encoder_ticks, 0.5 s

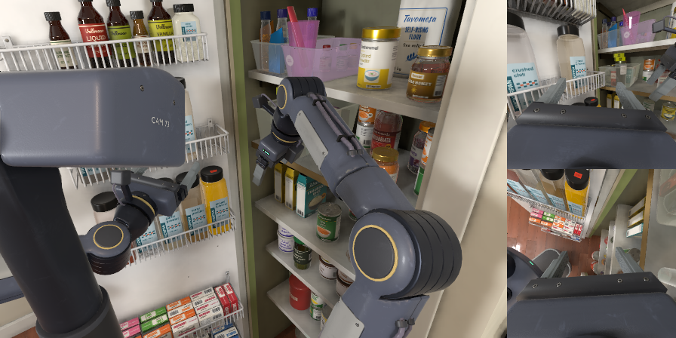R joints -22 11 8 68 -14 82 147, 472 -106 1305, 39 29 -88, 81 -55 18, 90. L joints -27 -19 21 131 56 -45 107, 386 99 1355, 97 -14 21, -11 -98 -15, 96. Torso joints 522. Camera -168 -178 1648, 87 16 -47, 15 -99 -4
1800,2171,2143,2826,1887,2979,3723,90,1744,1832,2286,3539,2685,1541,3262,96,522

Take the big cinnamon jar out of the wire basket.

1776,2218,2144,2766,1845,3040,3725,90,1733,2150,2418,3222,2838,1080,3089,96,522
